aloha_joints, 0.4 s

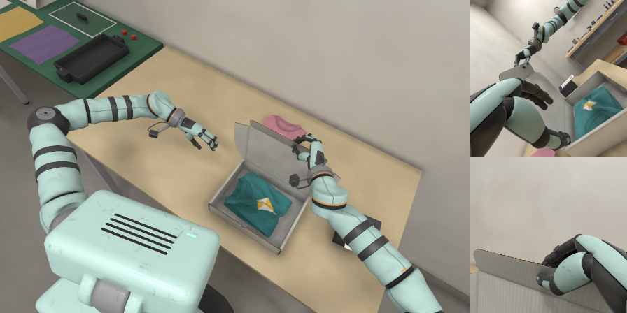R joints 94 65 -76 111 29 -32 130, 590 -32 1125, 30 75 -59, 88 2 48, 6, tips 13 33 102, 18 49 104, 3 54 104. L joints 81 86 -82 97 -24 56 74, 502 221 1003, 9 -49 -87, -16 85 -50, 49, tips 12 -8 105, 18 -70 105, 3 -71 105. Torso joints 218. Base. Camera 104 -119 1745, 48 27 -84, 56 -82 5
[1.407, 1.493, -1.423, 1.697, -0.424, 0.983, 1.288, 0.61, 0.012, -0.008, 0.105, 0.018, -0.070, 0.105, 0.003, -0.071, 0.105, 1.644, 1.141, -1.333, 1.940, 0.513, -0.556, 2.273, 0.07, 0.013, 0.033, 0.102, 0.018, 0.049, 0.104, 0.003, 0.054, 0.104, 0.218, 0.000, 0.000, 0.000]

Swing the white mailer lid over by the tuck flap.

[1.405, 1.492, -1.423, 1.697, -0.424, 0.982, 1.287, 0.62, 0.012, -0.009, 0.104, 0.018, -0.071, 0.105, 0.003, -0.070, 0.105, 1.589, 1.126, -1.257, 1.929, 0.578, -0.572, 2.179, 0.00, 0.016, 0.056, 0.091, 0.017, 0.032, 0.096, 0.003, 0.044, 0.102, 0.219, 0.000, 0.000, 0.000]
